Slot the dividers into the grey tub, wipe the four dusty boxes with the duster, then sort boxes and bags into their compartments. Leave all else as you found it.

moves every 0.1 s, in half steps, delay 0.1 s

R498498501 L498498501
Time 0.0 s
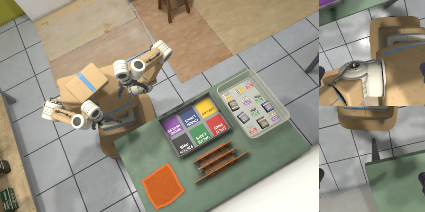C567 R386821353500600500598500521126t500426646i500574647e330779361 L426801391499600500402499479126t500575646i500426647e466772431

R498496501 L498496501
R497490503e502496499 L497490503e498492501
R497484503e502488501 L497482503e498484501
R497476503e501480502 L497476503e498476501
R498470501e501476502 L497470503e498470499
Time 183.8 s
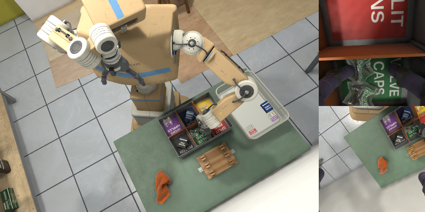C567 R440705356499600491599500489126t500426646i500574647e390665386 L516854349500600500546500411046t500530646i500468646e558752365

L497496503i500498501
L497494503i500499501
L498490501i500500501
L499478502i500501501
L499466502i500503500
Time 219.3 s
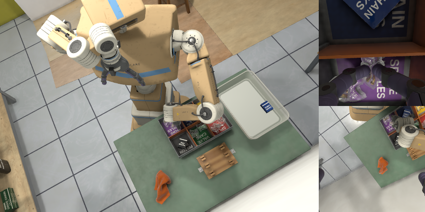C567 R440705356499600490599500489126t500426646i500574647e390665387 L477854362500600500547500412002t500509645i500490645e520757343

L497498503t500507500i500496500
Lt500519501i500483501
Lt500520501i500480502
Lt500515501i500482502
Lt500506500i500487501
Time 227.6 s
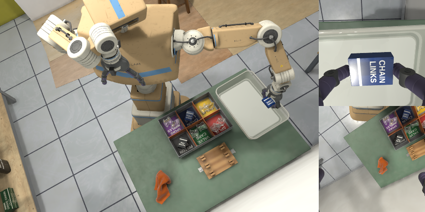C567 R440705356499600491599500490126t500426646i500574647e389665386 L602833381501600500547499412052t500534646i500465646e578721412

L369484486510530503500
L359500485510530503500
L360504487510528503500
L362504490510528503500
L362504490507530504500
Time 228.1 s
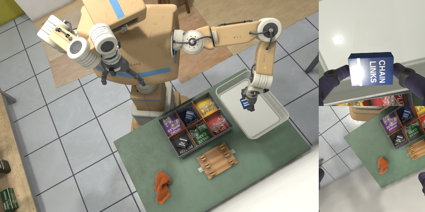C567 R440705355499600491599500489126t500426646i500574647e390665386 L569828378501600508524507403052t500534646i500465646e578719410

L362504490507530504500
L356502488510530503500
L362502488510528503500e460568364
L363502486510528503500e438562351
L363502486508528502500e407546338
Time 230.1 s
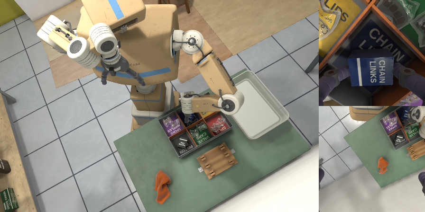C567 R440705356499600491599500489126t500426646i500574647e390665387 L497848373500600499471499404052t500534646i500465646e542755353

L498494501t500490498i500514497
L498488501502500501500t500497500i500505500
L496470501511500499500t500501500i500499500
L498446499522500496500t500503500i500497500
L509420498534500491500t500504500i500496500e491428464
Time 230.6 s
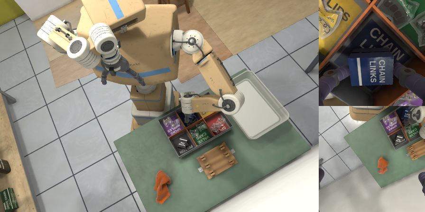C567 R440705356499600490599500489126t500426646i500574647e390665387 L497846373500600502471502404055t500535646i500464647e542754352

L524402496541498489500t500504500e505402468
L557410497529484492500e550408508
L587430500510468494500e596424556
L609454504495460496500
L618468502487460496500
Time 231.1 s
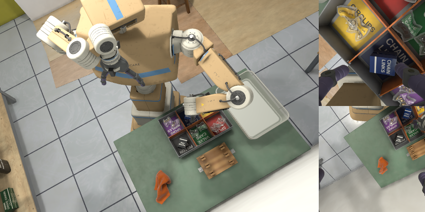C567 R440705355499600491599500489126t500426646i500574647e390665387 L508826372504597525482525405063t500540646i500461647e551734352

L622476502485460496500
L618478500485460496500
L620478501485460496500
L620478501485462496500
L618478500483462495500
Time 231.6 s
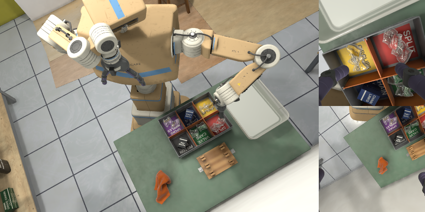C567 R440705356499600491599500489126t500426646i500574647e390665387 L539820370499599513517513402063t500540646i500460647e576727390

L614478501485462494500e503490607
L593482502487468494500e499482570
L570484501491478495500e498478545
L535490500495488496500e498486520
hold
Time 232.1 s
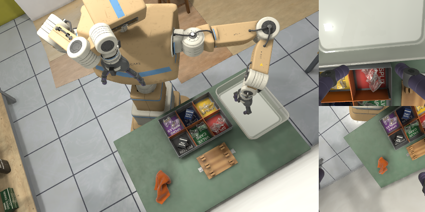C567 R440705356499600491599500489126t500426646i500574647e390665386 L564816370499600501545501411063t500540646i500460647e577724416

hold
hold
hold
hold
hold
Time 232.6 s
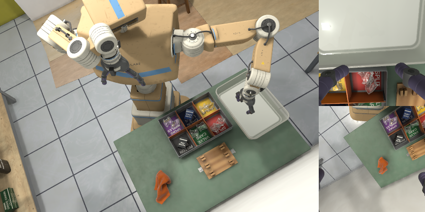C567 R440705356499600491599500489126t500426646i500574647e390665386 L566816369500600500547500412063t500540646i500460647e577724416

hold
hold
hold
hold
hold
hold
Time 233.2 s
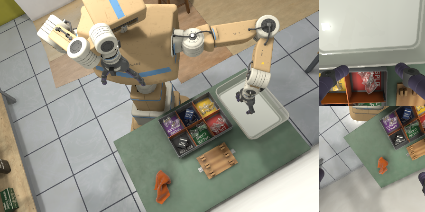C567 R440705356499600491599500489126t500426646i500574647e390665386 L566816369500600500547500412063t500540646i500460647e577724416

hold
hold
hold
hold
hold
hold
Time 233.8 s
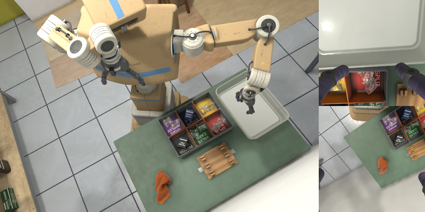C567 R440705356499600491599500489126t500426646i500574647e390665386 L566816369500600500547500412063t500540646i500460647e577724416

done
